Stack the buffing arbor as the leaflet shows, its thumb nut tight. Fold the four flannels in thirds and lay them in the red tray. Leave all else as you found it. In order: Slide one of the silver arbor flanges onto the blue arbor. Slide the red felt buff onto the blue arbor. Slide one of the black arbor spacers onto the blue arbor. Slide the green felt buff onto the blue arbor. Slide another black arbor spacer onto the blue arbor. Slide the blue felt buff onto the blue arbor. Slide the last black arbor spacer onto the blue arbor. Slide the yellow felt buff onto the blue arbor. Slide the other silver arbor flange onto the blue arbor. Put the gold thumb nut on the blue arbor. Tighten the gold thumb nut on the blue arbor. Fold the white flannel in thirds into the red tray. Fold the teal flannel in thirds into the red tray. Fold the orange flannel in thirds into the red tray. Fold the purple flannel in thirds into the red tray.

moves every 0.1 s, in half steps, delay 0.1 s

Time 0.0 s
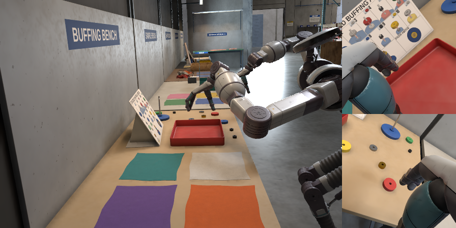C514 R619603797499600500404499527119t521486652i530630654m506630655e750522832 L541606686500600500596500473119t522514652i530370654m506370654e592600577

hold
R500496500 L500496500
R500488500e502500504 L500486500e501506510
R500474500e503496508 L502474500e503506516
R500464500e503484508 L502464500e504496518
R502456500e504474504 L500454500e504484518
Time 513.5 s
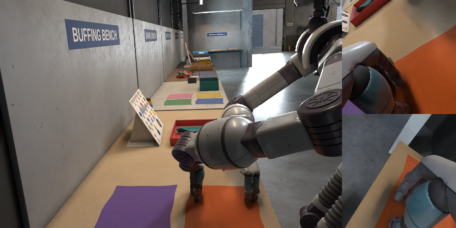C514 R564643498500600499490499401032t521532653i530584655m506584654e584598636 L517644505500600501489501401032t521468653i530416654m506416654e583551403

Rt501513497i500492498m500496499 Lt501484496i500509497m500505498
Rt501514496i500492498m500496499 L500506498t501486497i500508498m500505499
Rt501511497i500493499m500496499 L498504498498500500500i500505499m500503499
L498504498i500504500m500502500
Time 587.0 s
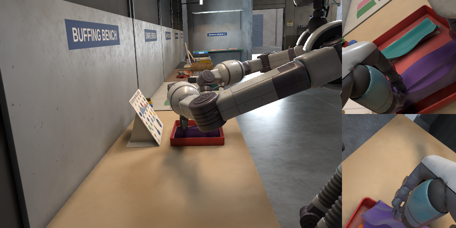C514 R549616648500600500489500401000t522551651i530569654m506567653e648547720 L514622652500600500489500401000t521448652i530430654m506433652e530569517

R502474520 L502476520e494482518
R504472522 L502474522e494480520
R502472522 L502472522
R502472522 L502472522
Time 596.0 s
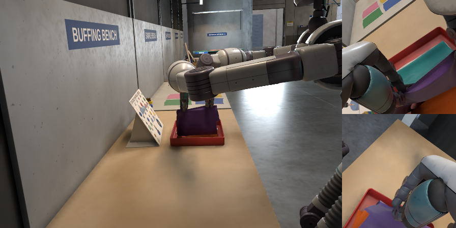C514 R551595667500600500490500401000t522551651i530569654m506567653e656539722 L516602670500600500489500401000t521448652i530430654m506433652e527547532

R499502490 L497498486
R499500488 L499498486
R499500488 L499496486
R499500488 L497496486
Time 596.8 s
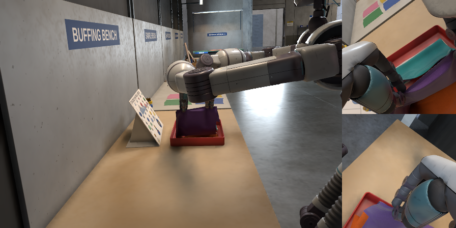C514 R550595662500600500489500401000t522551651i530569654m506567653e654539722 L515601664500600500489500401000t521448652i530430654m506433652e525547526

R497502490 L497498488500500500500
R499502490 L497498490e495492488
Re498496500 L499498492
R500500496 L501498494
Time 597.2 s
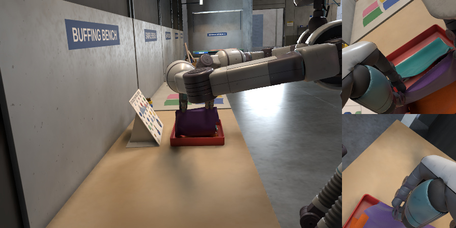C514 R550596660500600500490500401000t522551651i530569654m506567653e653540722 L514600662500600500489500401000t521448652i530430654m506433652e525546524

R498498498
hold
hold
hold
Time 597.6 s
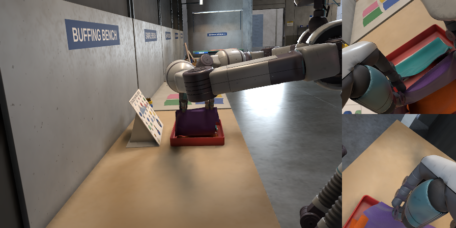C514 R550596660500600500490500401000t522551651i530569654m506567653e653539722 L515600661500600500489500401000t521448652i530430654m506433652e525545524

hold
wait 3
R502500498 L500502500
R502502496 L502504498
R504504494 L502508498
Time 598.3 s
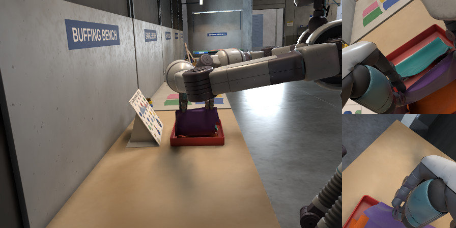C514 R550596660500600500490500401000t522551651i530569654m506567653e653539722 L514600661500600500489500401000t521448652i530430654m506433652e525545524

R505506490 L502512496
R505510488 L504516496
R505512488 L504516494
R505514488 L503516494
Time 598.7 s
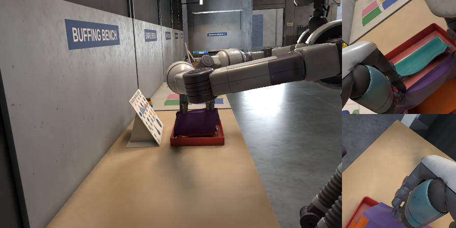C514 R551597657500600500489500401000t522551651i530569654m506567653e653540722 L516603661500600500489500401000t521448652i530430654m506433652e525547523

R503514490 L503514494
R501514490 L503516494
R501512490 L503516492
R501514490 L503516490
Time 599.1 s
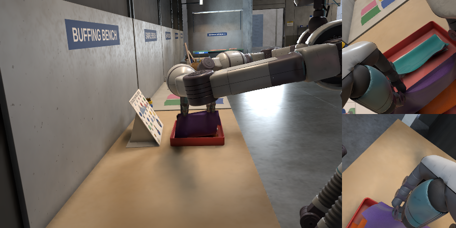C514 R551600655500600500490500401000t522551651i530569654m506567653e653541722 L516606659500600500489500401000t521448652i530430654m506433652e525549521

R501514490 L503514490
R501516490 L501516492
R501516492 L501516492
R501516492 L499516492
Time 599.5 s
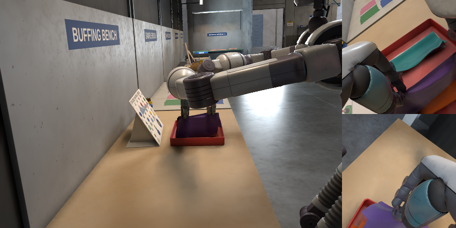C514 R551603653500600500490500401000t522551651i530569654m506567653e652542721 L516609657500600500489500401000t521448652i530430654m506433652e525551519

R499514492 L499514492
R499514492e496500500 L499514492
R499516492e496498500 L499516490
R499514492 L497516492
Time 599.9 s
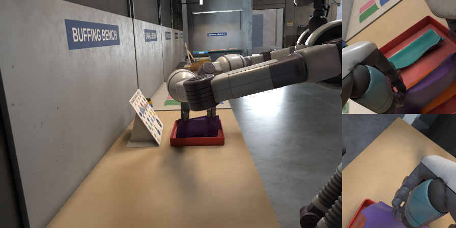C514 R551606652501600500489500401000t522551651i530569654m506567653e651543721 L516612656500600500489500401000t521448652i530430654m506433652e525553518

R497516492 L497516492
R499516494 L499516494
R499516494 L499516492
R499514492500500502500 L497514494
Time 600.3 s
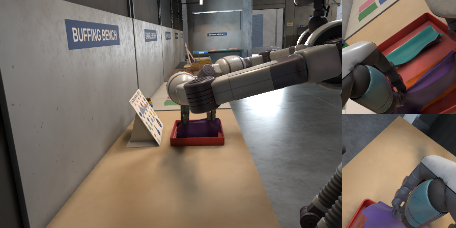C514 R550610650501600500489500401000t522551651i530569654m506567653e650544721 L516616654500600500489500401000t521448652i530430654m506433652e526555516

R499516492 L497516492
R499516492 L497516492e499502494
R497516494 L497516492
R497516492 L497516492
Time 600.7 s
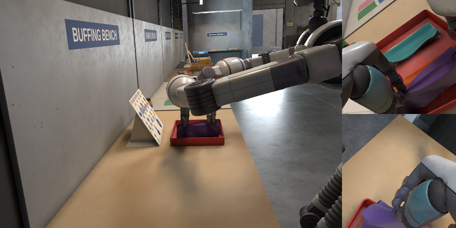C514 R550612649500600500489500401000t522551651i530569654m506567653e649545720 L515619653500600500489500401000t521448652i530430654m506433652e526556515

R499514494 L497516492
R499514494 L497516494
R499512494 L499512494
R499508494 L498510496
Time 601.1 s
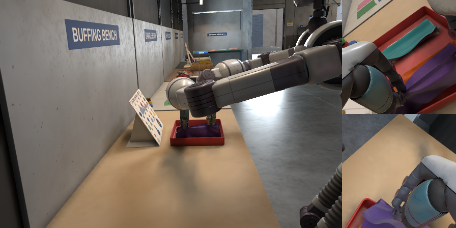C514 R549616647500600500489500401000t522551651i530569654m506567653e648547720 L515622651500600500489500401000t521448652i530430654m506433652e526558514

R500506496 L498506496
hold
R500502500
hold
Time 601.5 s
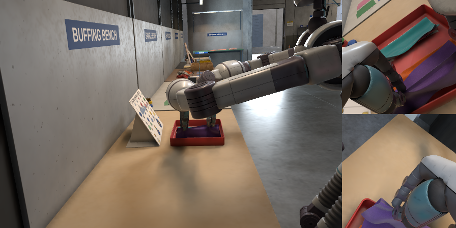C514 R549617647500600500489500401000t522551651i530569654m506567653e648548720 L514623650500600500489500401000t521448652i530430654m506433652e526558513

hold
R500496502 L500498504
R499492506 L499494506
R501488510 L501488510
R503484512 L501484512
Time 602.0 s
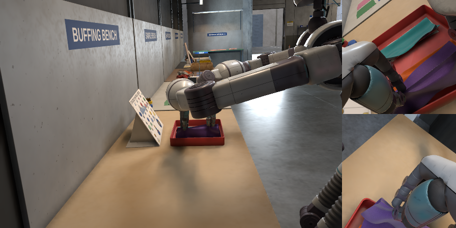C514 R549616647500600500489500401000t522551651i530569654m506567653e648547720 L514622651500600500489500401000t521448652i530430654m506433652e526557514

R503480516 L501480514
R500478518 L501478516
R500478518e506484504 L500478518
R500478518 L502476518
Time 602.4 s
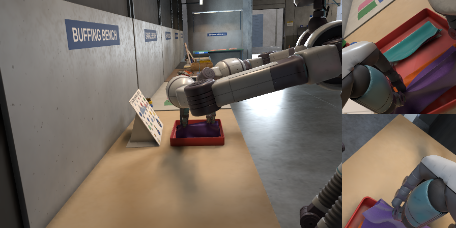C514 R550612650500600500489500401000t522551651i530569654m506567653e650545721 L515618654500600500489500401000t521448652i530430654m506433652e526556518

R502478518 L502476518
R502476518 L500474518e498480518
R502478518 L500476518
R500478518 L502476518
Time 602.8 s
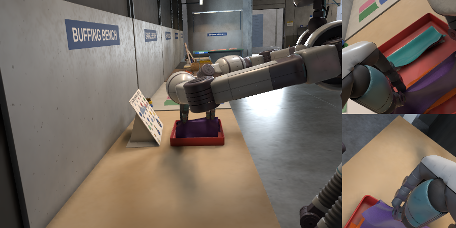C514 R550607654500600500490500401000t522551651i530569654m506567653e652543721 L515613658500600500489500401000t521448652i530430654m506433652e526552521

R500480518500500498500 L502480518
R500476518 L500476518
R500476518 L500476518
R503478516 L502476518
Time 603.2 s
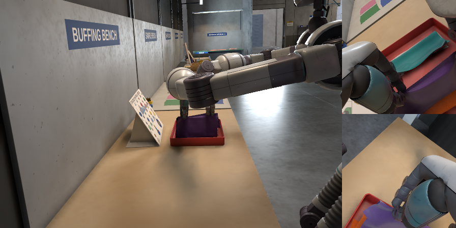C514 R550603658500600500489500401000t522551651i530569654m506567653e653541722 L515608662500600500489500401000t521448652i530430654m506433652e526550525

R502478518 L502476518
R500478518 L500476518
R500478518 L500478518
R500478518 L500478518
